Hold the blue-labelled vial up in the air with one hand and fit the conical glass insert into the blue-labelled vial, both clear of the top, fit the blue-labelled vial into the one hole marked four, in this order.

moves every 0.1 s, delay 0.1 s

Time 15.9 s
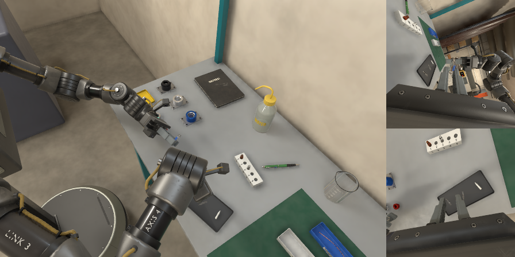C553 R510686330525594521543509410024e469619259 L486674364567500426459417463011e379676433

R506529488488506497500e508498515 L500501500502500498500
R503534494494503498500e504504510 L500500501
R501530497 L500500500501500499500
R500519499
R499508500
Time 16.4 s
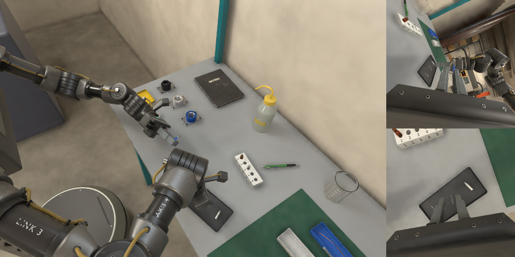C553 R511699327528595513539501408024e471621263 L487674364567500426458418461011e379676433

hold
hold
R500500501499500500500
R500500500
hold
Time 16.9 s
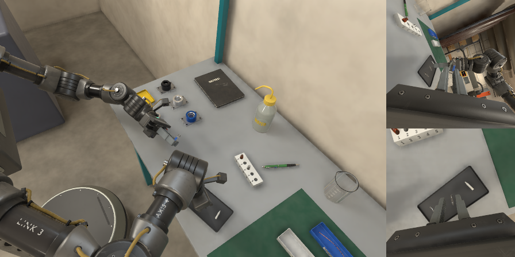C553 R511699328528595512539500408024e471621264 L486674364567500426458418461011e379676433

hold
R502505501
R503510501500501500500
R504514501
R505515502500501500500
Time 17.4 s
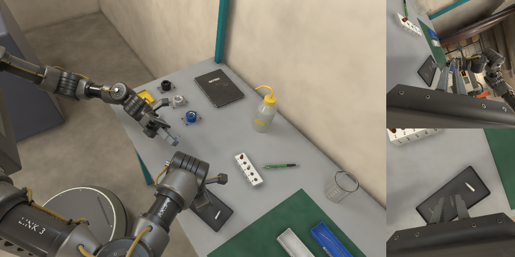C553 R512703328528595512539500408024e471623265 L486674364567500426458418461011e379676433

R504512501
R502507501
hold
hold
hold
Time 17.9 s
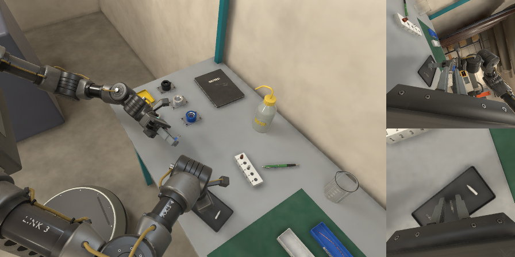C553 R513706328528595511538500408024e471625266 L486674364567500426458418461011e379676433

R500500500500500500476
hold
hold
hold
hold
hold
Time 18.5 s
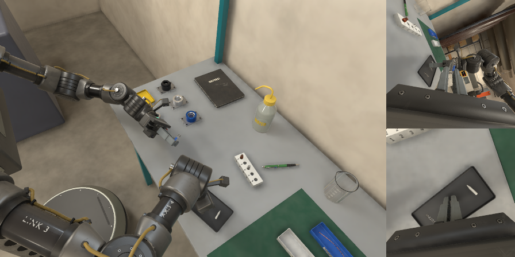C553 R513706328528595511538500408004e471625266 L486674364567500426458418461011e379676433

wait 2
R499494500
R499487500
R500474500
R500464501501500500500
R499456505502499499500e502474496
R496456509504497499500e500476493
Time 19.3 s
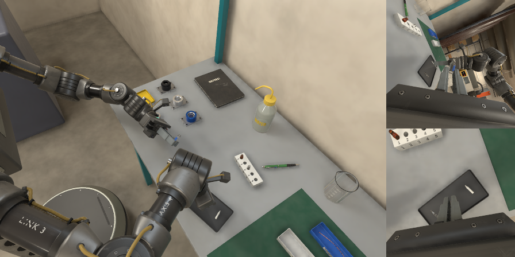C553 R513695329529595513538501408004e472618264 L487674364567500426458418461011e379676433

R493458518509494497500e496485488
R490465525513492496500
R490470529515490495500
R490476531516490496500
R489479531516490496500
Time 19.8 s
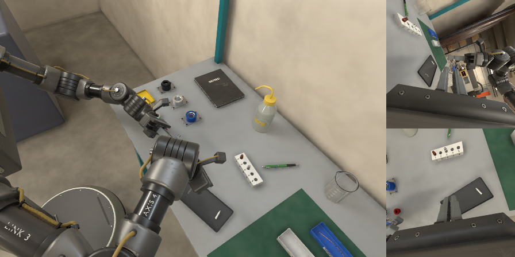C553 R509676339532589534550514415004e469614258 L486674364567500426458418461011e379676433

R488480531516489495500
R489479530517489495500
R489479530517489495500
R489479530517490495500
R488480531516490495500
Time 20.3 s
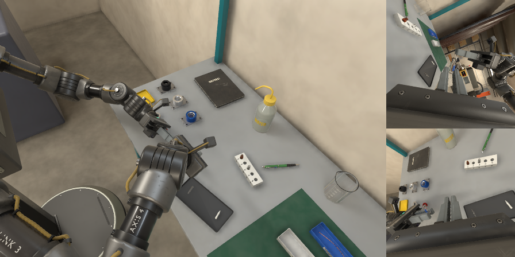C553 R503666355529572562566531432004e466616252 L486674364567500426458418461011e379676433

R489480532516490495500
R489483533516490495500
R492493533513492496500
R495504531509494497500e506513513
R497512522 L500500501
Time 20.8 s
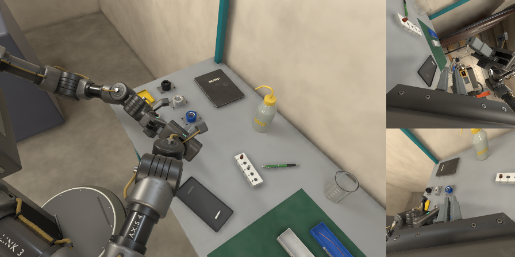C553 R498659371523552582578540453004e466622255 L486674364567500426458418461011e379676433

R496514512
R495511503
R495506498501500500500
hold
hold
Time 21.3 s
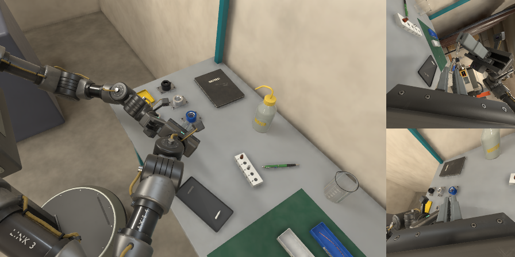C553 R496664375522550584579541455004e466625256 L486674365567500426458418461011e379676433

hold
R499500500
R498501500501501499500
R497502498502501499500
R496503497502501499500
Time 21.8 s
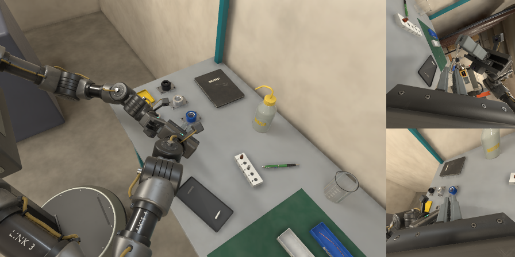C553 R496664375523549584579541455004e466625255 L486674365567500426458418461011e379676433

R496504496502501499500
R495505496
R495505496
R495504496
R495504496
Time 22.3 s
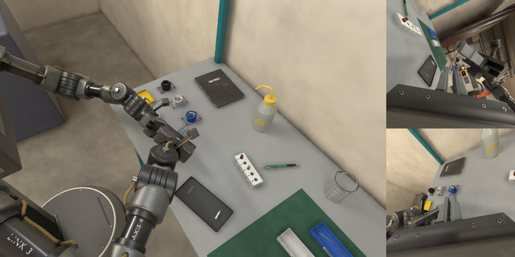C553 R494666373524547585579541455004e464626253 L486674364567500426458418461011e379676433

R496504496
R497503497
R498502498
hold
hold
